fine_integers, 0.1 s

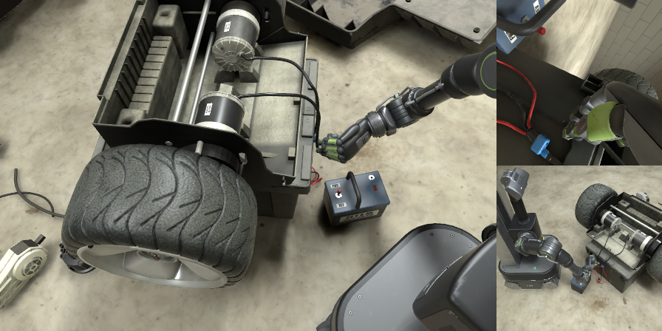R 503 -102 256, 83 45 -33, -49 87 -4, 0, tips 21 36 115, 25 57 111, 5 37 87, -12 46 64, -26 44 59. Camera 172 295 1119, 42 -23 -88, -63 -77 -10
50322,-10188,25642,-5143,18539,3108,0,2097,3617,11524,2467,5718,11131,533,3675,8698,-1205,4589,6351,-2587,4376,5853

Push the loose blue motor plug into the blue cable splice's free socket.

50944,-10571,25440,-6157,18303,3669,0,2147,4615,11224,2465,5627,11144,533,3677,8592,-1184,4577,6384,-2579,4379,5862
